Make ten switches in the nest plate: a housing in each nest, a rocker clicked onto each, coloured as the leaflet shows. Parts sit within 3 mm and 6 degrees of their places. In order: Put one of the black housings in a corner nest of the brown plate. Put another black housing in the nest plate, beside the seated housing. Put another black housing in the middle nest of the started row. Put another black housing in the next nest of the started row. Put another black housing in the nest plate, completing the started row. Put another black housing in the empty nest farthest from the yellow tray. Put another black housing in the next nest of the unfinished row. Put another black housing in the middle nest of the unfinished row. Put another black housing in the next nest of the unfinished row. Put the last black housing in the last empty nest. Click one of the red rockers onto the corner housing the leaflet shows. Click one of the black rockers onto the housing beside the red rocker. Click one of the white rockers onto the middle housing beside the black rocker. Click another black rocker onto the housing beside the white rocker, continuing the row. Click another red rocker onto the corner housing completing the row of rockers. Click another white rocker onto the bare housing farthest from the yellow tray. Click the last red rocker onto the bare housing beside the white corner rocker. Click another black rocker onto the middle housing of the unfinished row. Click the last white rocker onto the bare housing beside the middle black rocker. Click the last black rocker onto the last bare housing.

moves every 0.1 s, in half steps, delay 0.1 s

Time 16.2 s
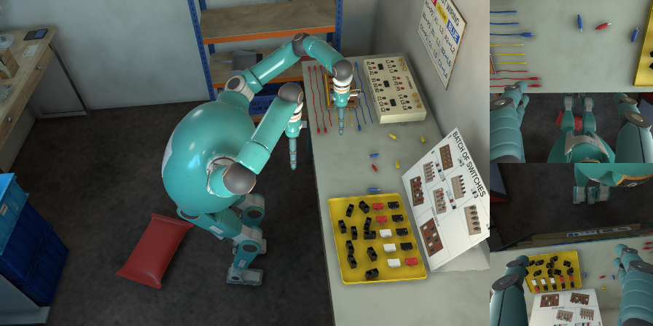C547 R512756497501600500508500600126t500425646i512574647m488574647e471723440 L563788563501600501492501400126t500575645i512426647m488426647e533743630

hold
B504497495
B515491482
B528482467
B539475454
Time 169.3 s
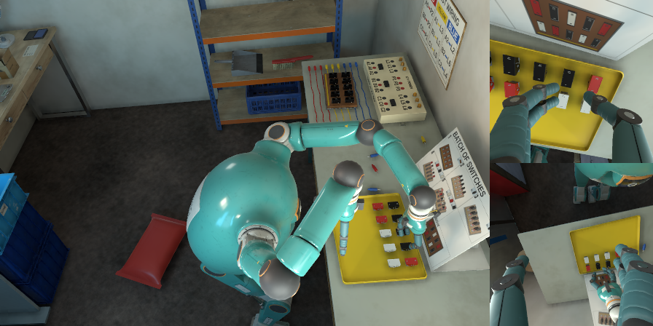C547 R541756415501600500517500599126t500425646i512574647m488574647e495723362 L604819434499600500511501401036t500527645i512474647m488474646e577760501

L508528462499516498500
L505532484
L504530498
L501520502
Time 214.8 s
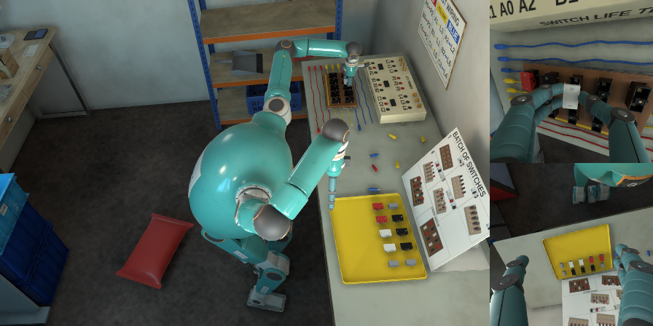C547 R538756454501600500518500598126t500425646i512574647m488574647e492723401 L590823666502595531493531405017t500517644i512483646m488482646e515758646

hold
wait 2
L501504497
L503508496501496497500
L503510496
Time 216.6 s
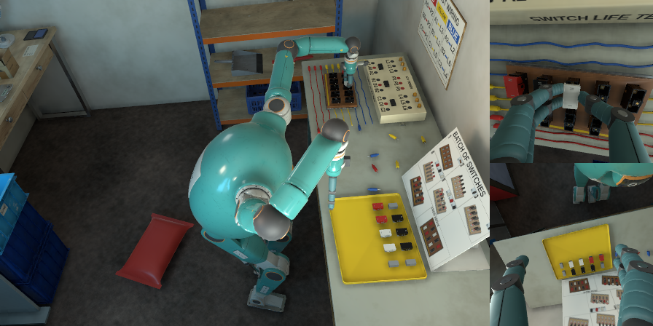C547 R538756454501600500518500598126t500425646i512574647m488574647e492723401 L591827667501599511495511401017t500517644i512483646m488482646e518759645

L501506502491500500500
L500504500
hold
hold
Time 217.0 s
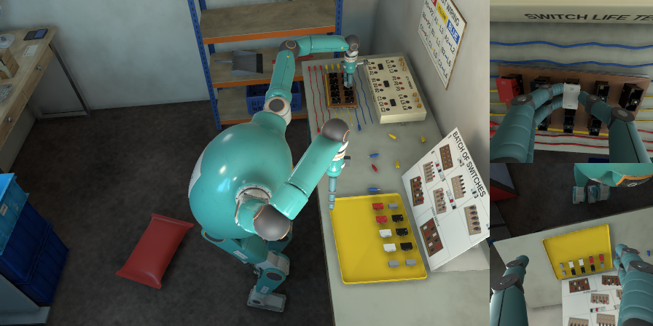C547 R538756454501600500518500598126t500425646i512574647m488574647e492723401 L591828667501600505496505400017t500517644i512483646m488482646e519759645

L500508500
L499514498
L501516497
L500520500
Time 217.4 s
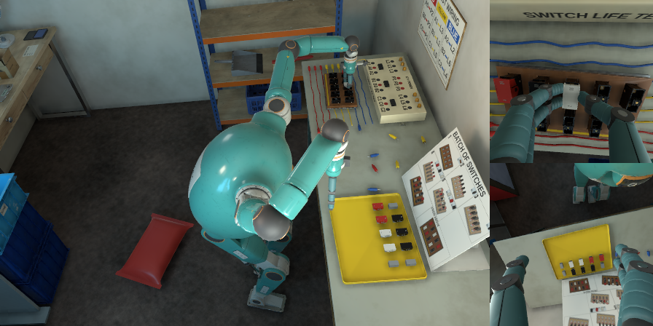C547 R538756454501600500518500598126t500425646i512574647m488574647e492723401 L591828667501600505496505400017t500516644i512483646m488482645e519759645

L500522500
hold
L501512502
L501504502
L502498499
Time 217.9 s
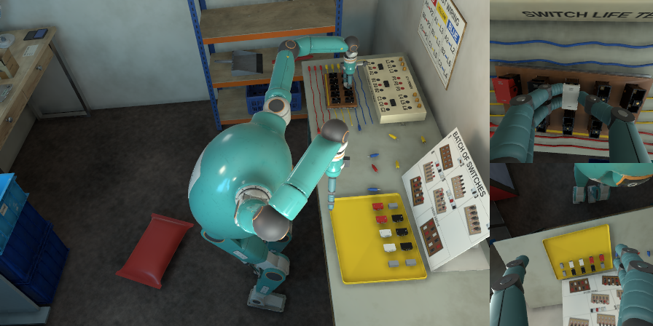C547 R538757454501600500518500598126t500425646i512574647m488574647e492723401 L591829667501600505496505400017t500516643i512483646m488482645e519759645

L502492499
L502488499
L500488500
hold
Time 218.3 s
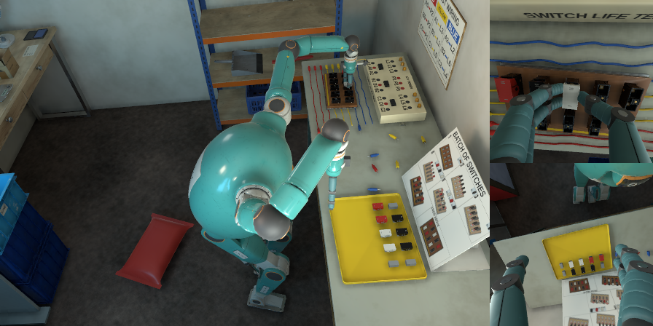C547 R538756454501600500518500598126t500425646i512574647m488574647e492723401 L591827667500600505495505400017t500516644i512483646m488482645e519759645

hold
hold
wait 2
L503504501
L503508501t500479490i500518493m500517494
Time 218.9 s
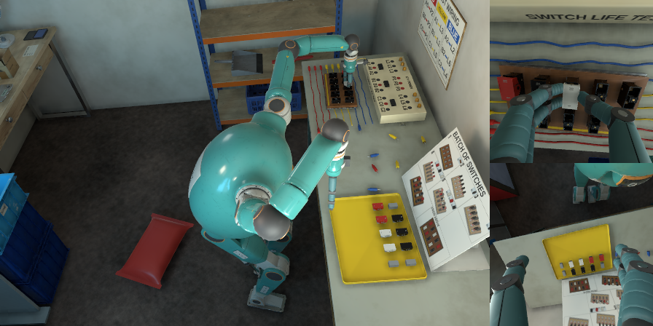C547 R538756454501600500518500598126t500425646i512574647m488574647e492723401 L591827667501600505496505400017t500516644i512483646m488482645e519759645

L500510500t500493497i500506498m500506498
L500508500t500501500i500499500m500499500
Lt500502500i500498500m500498500
L502502499t500503500i500497500m500497500
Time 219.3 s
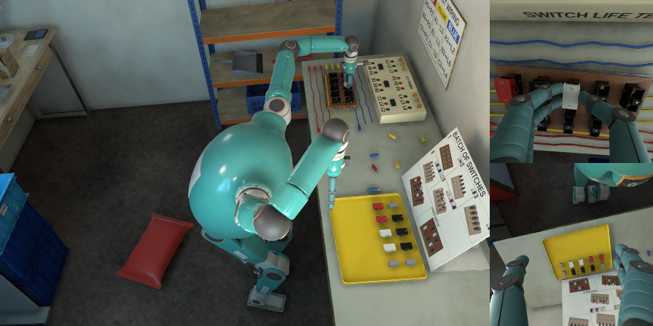C547 R538756454501600500518500598126t500425646i512574647m488574647e492723401 L591828667500600505496505400020t500518644i512481646m488480646e519759645

Lt500504500i500496500m500496500
Lt500506501i500495500m500495500
Lm500497500
Li500498500
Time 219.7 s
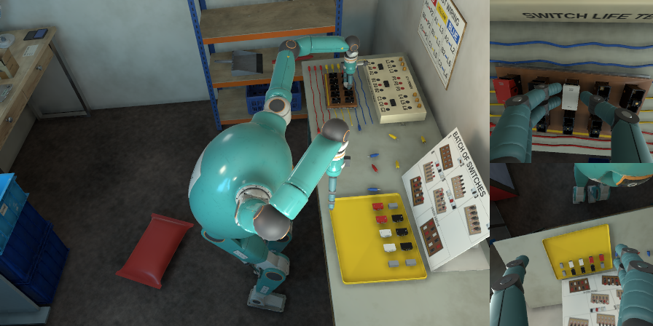C547 R538756454501600500518500598126t500425646i512574647m488574647e492723401 L591829667501600505495505400029t500523644i512477646m488476646e520759645

L500494500t500503501i500498500m500499501
L500486500
L499472498
L499456494498498501500t500501500m500499500
